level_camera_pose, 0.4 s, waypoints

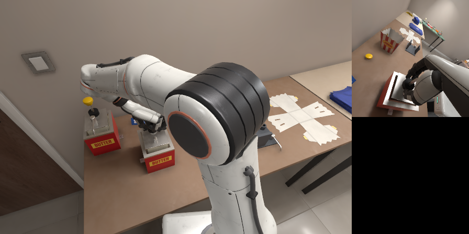R -98 553 461, 0 100 2, 99 0 12, 35, tips 21 38 176, 34 95 178, 9 95 178, -14 58 82, -31 58 74. Base. Head -4 47. Camera 1565, 0 73 68, 100 0 0
R475638365500600502599500512035t500500500i500500500m500500500r500500500l500500500 B500500500 E500500

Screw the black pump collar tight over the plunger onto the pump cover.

R475638366500600501587500451020t501506499i500496500m499497499r499501499l500500499
